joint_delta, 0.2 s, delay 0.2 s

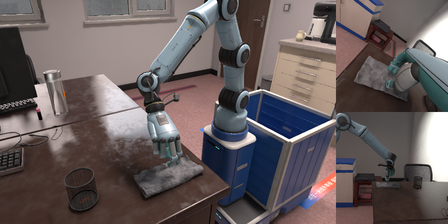R joints -10 12 11 107 -124 -51 70, 783 236 64, 1 9 -100, 12 99 9, 30, tips 18 32 148, 28 79 149, 8 80 149, -12 48 79, -25 47 70. Camera 1109 771 558, -46 -77 -45, -86 51 0

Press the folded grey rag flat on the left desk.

R531415559613678480328499t500499500i500500500m500500500r500500500l500500500
